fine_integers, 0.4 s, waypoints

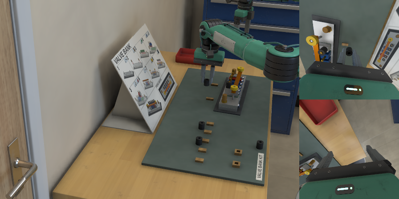R 703 -51 151, 0 0 -100, 0 -100 0, 110. L 631 416 100, 1 0 -100, 95 30 1, 21. Base. Camera -92 1880 837, 50 -74 -46, -82 -57 2
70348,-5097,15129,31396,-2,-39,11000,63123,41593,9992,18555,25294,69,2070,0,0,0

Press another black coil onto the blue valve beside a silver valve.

70386,-5142,15126,31397,-1,-21,11000,56932,35085,13992,18563,25291,6,0,4,-38,-4
